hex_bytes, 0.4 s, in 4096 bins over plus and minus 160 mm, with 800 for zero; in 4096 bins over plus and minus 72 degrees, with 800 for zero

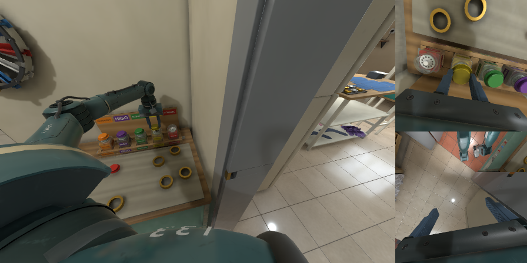R 354 101 86, 0 100 0, -88 0 48, 110. L -235 444 579, -1 100 0, -97 -1 -24, 38. Base. Head 29 40. Camera 1392, 0 64 76, 100 0 0

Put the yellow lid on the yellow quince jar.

8008008008008008000007F97F386B800800800FE6800800800800800
